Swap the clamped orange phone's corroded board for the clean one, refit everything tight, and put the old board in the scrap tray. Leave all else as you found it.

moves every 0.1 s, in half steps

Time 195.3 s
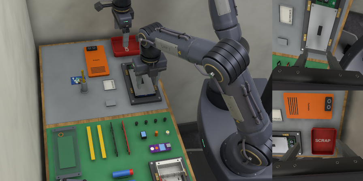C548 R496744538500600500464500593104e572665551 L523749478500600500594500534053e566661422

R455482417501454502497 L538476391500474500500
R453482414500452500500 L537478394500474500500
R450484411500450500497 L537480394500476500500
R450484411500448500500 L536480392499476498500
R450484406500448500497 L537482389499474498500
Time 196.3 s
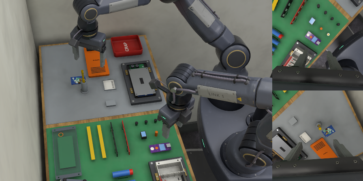C548 R470737495500600500406500533089e539680532 L540740425500600501571500571053e603654385

R467494443500468500497 L525490429500484500500
R479496461501478502500 L519494449498488501500
R491498482499488503497 L509496475497494499500
L504498492
R501500502500500500497
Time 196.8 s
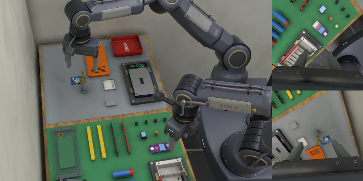C548 R465736486500600500401500516080e534685523 L544739413500600500564500577053e612655381

hold
R503498501500500500497
L501498502
R501498502500500500497
L502498503
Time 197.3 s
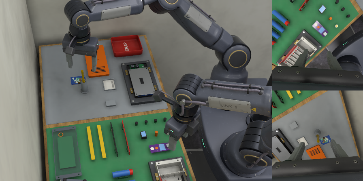C548 R465736486500600500401500516074e534685523 L544739413500600500564500577053e611655381

R503500501500502500497
L501500502
R503498501498500501497 L501500502
hold
R501498502500500500497
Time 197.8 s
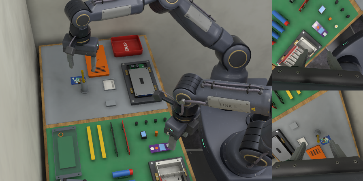C548 R465736486500600500401500516065e534685523 L544739414500600500564500577053e611655381

hold
R502500499500500500497
hold
R503498501500500500497
hold
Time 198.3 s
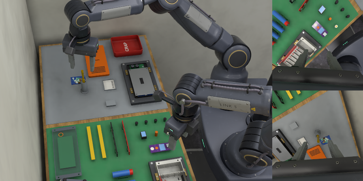C548 R465736486500600500401500516059e534685523 L544739414500600500564500577053e611655381

R501498502500500500497
hold
R502500499500500500497
R503500501500500500495
R503514501500500500495
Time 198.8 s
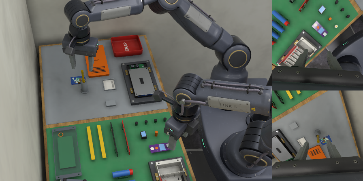C548 R465736486500600500401500516048e533685523 L544739414500600500564500577053e611655381

R503532501500500500495e494512513
R503556501500500500495e491518518
R501570502500500500495
R501562502500500500495
R502540499499500503495
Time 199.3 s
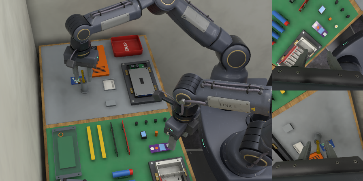C548 R465751486500600500401500516036e532689526 L544739414500600500564500577053e611655381

R503520501499500503495
R503506501500500500494
hold
R502498499500500500495
hold
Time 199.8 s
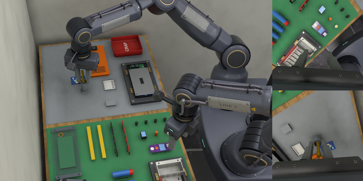C548 R465753486500600500401500516025e532689527 L544739414500600500564500577053e611655381

R503498501500500500495
hold
R500498500500500500495
hold
R503498501500500500495
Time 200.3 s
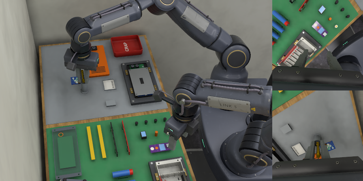C548 R465752486500600500401500516010e531689527 L544739414500600500564500577053e611655381

hold
R503498501500500500497
hold
hold
hold
R501498502500500500497
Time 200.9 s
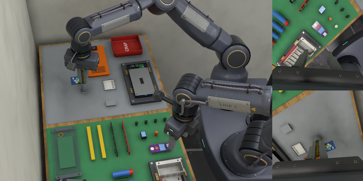C548 R465752486500600500401500516007e532689527 L544739414500600500564500577053e611655381

hold
R502488499
R502472499
R503448501
R501430502
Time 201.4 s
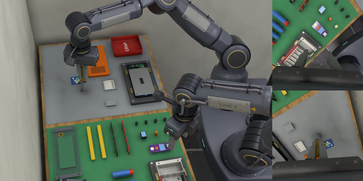C548 R465745486500600500401500516007e532688526 L544739414500600500564500577053e611655381

R503430501
R502450499
R501472502
hold
hold
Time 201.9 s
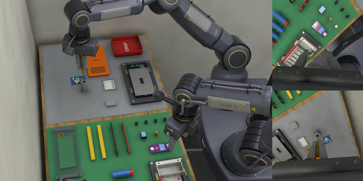C548 R465736486500600500401500516007e533686523 L544739414500600500564500577053e611655381

R503500501
R504500499500498500500
R518500498500482500500
R538502496498460501500
R565506493498432501500e530476549
R587510490500410500500e536474558
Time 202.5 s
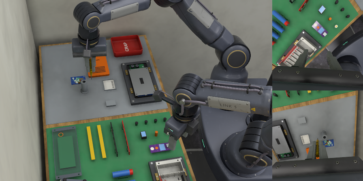C548 R474738485500600500402500480007e537682529 L544739414500600500564500577053e611655381

R593512489500400500500
R598512488500394500500
R598512488500396500500
R600512489500392500500
R596514489499396498500e528494539
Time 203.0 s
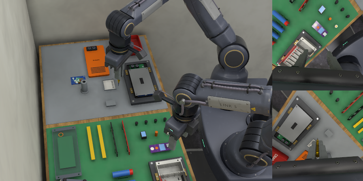C548 R497741482499600500451500413007e548676541 L544739414500600500564500577053e611655382

R593516489499400498500e522500536
R577514492500418500500
R556512494500442500500
R529508497499470498500
R509502499499490498500
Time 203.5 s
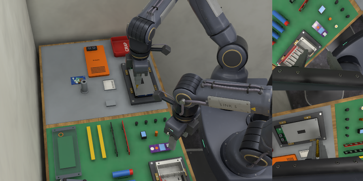C548 R513745480500600500512500401007e552675547 L544739414500600500564500577053e611655382

hold
R502498499
hold
R502500496
R502502492
R502504492
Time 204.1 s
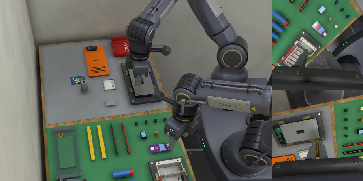C548 R513745479500600499512499401007e551676547 L544739414500600500564500577053e611655382

R502506496
R502508499
R502510499500502500500
R502508499500540500500
R502506499500588500500
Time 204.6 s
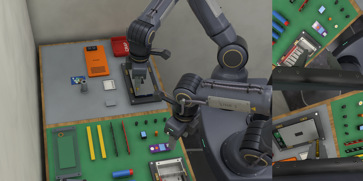C548 R513746478500600500493500400007e551675546 L544739414500600500564500577053e611655382

R502506499500616500500
R502506499500624500500e517478482
R502504499500628500500
R502506499500626500500
R502506499499626498500
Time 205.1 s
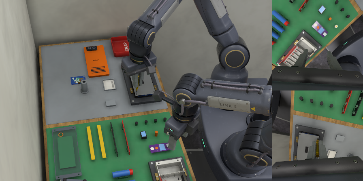C548 R513746478499600500408500461007e556669540 L544739414500600500564500577053e611655382

R502506499499626498500
R502506499500626500500
R502506499500624500500
R503506501497628499500e512490485
R501506502497628499500
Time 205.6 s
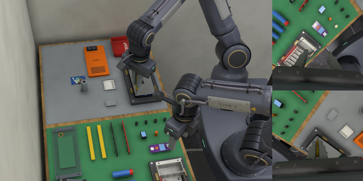C548 R513746478500600500425500566007e561664535 L544739414500600500564500577053e611655382

R503506501499628498500
R503506501500626500500
R503506501500626500500
R503506501498628501500
R503506501498628501500
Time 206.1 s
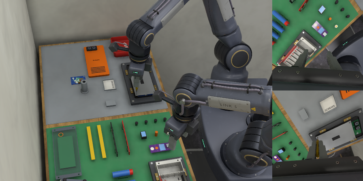C548 R513746479500600501527499596007e564661530 L544739414500600500564500577053e611655382

R503506501498624501500
R503506501499626498500e507494488
R503506501497626499500
R503506501498624501500
R504506499500626500500
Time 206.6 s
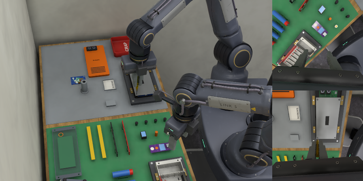C548 R513746479500600500598500518007e567658526 L544739414500600500564500577053e611655382

R504506499500628500500
R504506499500622500500
R502504499498588501500
hold
R502504499500508500500
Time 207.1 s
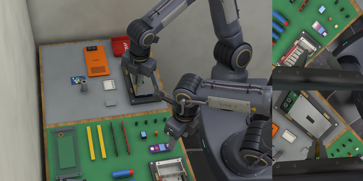C548 R513746479500600500586500449007e570657523 L544739414500600500564500577053e611655382

hold
hold
R503498501
R503494501498492501500
R501494502498452501500
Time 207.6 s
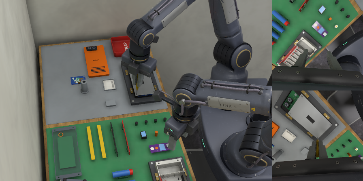C548 R513746479500600500588500453007e570657523 L544739414500600500564500577053e611655382

R501494502498406501500
R500496500500380500500e484508520
R500498500500376500500
R500500500500376500500
R500500500500376500500
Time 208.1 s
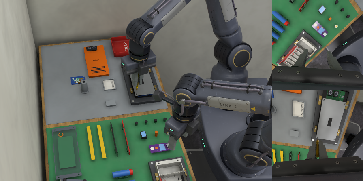C548 R513745479500600500584500555007e567658527 L544739414500600500564500577053e611655382

R500500500500374500500
R500500500500378500500
R502498499500374500500
R502498499500376500500e484514520
R502498499500374500500
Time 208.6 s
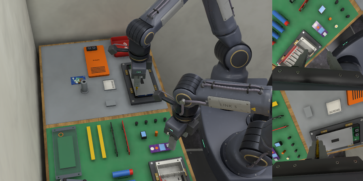C548 R513746478500600500488500599007e564661531 L544739414500600500564500577053e611655382

R502500499500376500500
R503498498500374500500
R504500499500378500500
R503498501500374500500
R503498501500376500500
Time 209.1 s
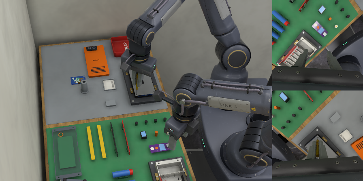C548 R513745478500600500405500533007e561664536 L544739414500600500564500577053e611655382

R502498499500374500500e481520522
R504500499500374500500
R503500501500376500500
R504500502500376500500
R503500501500374500500e479524523
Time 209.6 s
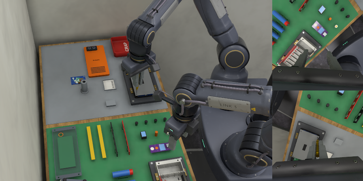C548 R513746478500600500430500428007e556669541 L544739414500600500564500577053e611655382

R504498502500376500500
R501498502500378500500
R501500502500386500500
R503506501500426500500
R503510501500478500500
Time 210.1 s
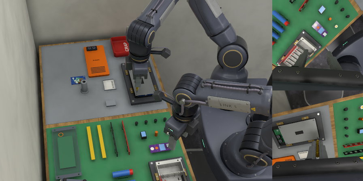C548 R514746478500600500511500401007e551675545 L544739414500600500564500577053e611655382

R502508499498544501500e503496498
R502506499500596500500e512484489
R500506500500622500500
R500506500500626500500
R500506500500628500500
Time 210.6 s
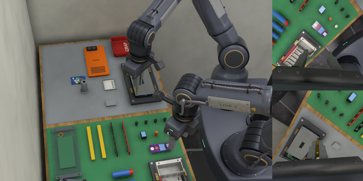C548 R513746478500600500431500428007e555671542 L544739414500600500564500577053e611655382

R500506500500626500500
R500506500500630500500
R500506500500628500500e512484482
R501506502500628500500
R501506502500626500500
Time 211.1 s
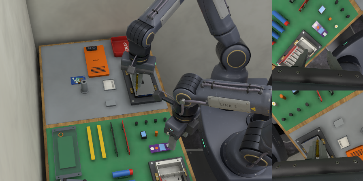C548 R513746478500600500405500531007e559665537 L544739414500600500564500577053e611655382

R503506501500630500500
R503506501500628500500
R503506501499628498500
R503506501499628498500
R503506501500626500500e508492487
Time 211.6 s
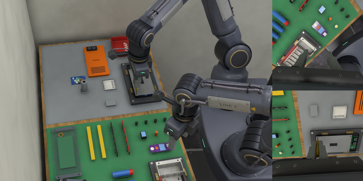C548 R513746478500600501486499599007e563661532 L544739414500600500564500577053e611655382

R503506501500628500500
R503506501497630499500
R503506501497628499500
R504506499498630501500
R504506499500628500500
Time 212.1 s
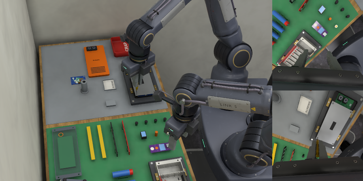C548 R513746479500600501583500555007e566659528 L544739414500600500564500577053e611655382

R504506499498628501500
R504506499498628501500
R504506499498628501500
R502506499498620501500e506496487
R502506499500580500500
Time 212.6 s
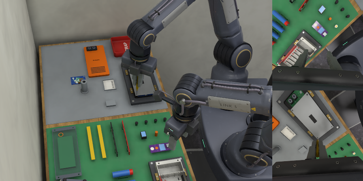C548 R513746479500600501589500454007e569657523 L544739414500600500564500577053e611655382

hold
hold
R502506499498502501500
hold
R500504500
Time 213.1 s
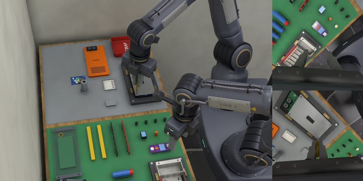C548 R513746479500600501586500449007e570657523 L544739414500600500564500577053e611655382

R500500500
R500494500498494501500
R500494500498452501500
R501494502500406500500
R501498502500380500500
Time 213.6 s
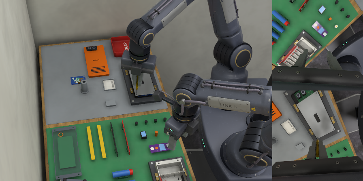C548 R513746479500600501599500490007e569657524 L544739414500600500564500577053e611655382

R500498500500374500500
R500498500500374500500
R500498500500378500500
R502500499499374498500
R502500499500374500500e483512521
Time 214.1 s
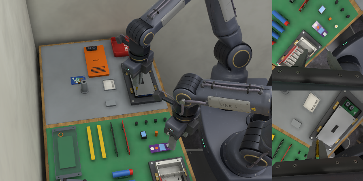C548 R513746479500600500562500579007e567659528 L544739414500600500564500577053e611655382

R502500499500374500500
R500498500500376500500
R502498499500374500500
R502498499500376500500
R502500499500374500500
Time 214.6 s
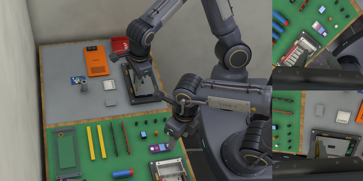C548 R513746478500600500447500585007e563662533 L544739414500600500564500577053e611655382

R502500499500372500500
R504500499500372500500e483518521
R504498499500376500500
R503498501500374500500
R503498501500376500500
